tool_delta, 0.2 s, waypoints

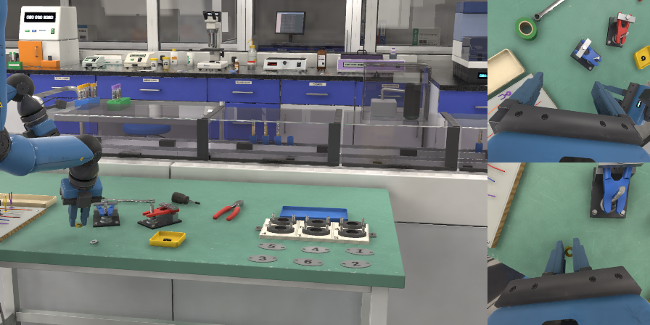R -424 526 1632, -22 90 37, 90 4 44, 19. L -504 403 1764, 35 92 17, 62 -10 -78, 94. Camera 572, 0 22 97, 100 -1 0

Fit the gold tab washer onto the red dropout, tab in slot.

R505508492504498491492 L500500500
